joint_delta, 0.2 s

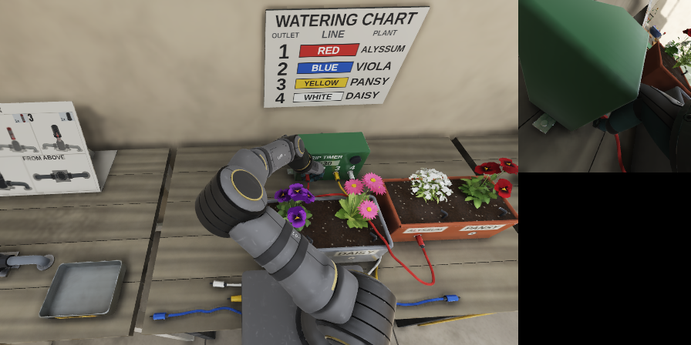R joints -60 60 -64 109 32 39 81, 481 -32 888, 14 10 -98, 0 -99 -10, 12, tips 11 26 105, 19 51 105, 6 51 105. Torso joints 595. Base. Head -3 53. Camera 13 156 1558, 60 -3 -80, -5 -100 0

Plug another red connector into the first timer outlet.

R500499500503500497498502t500499500i500502500m500501500 B500500500
